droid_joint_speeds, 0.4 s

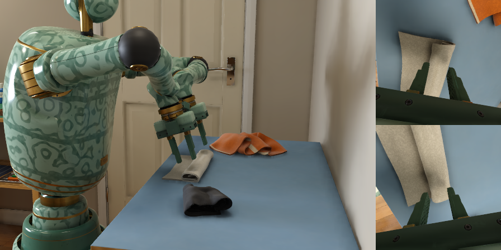R joints 121 24 -115 128 -132 84 -7, 440 -84 864, 32 -1 -95, 95 -2 32, 34. L joints 99 30 -94 127 101 -110 42, 445 88 864, 31 1 -95, 95 -2 31, 34. Torso joints 224. Base. Camera 684 -1292 1217, -19 96 -21, 98 20 1

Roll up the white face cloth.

[0.08, 0.01, 0.20, -0.95, 1.15, 0.19, -1.34, 0.65, 0.21, -0.14, 0.24, -0.97, 1.05, -0.16, -0.75, 0.65, 0.000, 0.000, 0.000, 0.000]
